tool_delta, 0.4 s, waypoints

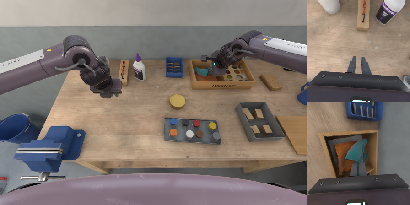R 308 526 566, 0 86 52, 0 -52 86, 3. L -182 502 383, 0 94 33, 100 0 -1, 16. Base. Head 0 56. Camera 608, 0 83 55, 100 0 0

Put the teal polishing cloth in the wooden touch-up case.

R499468506507500500497 L500500500 B500500500
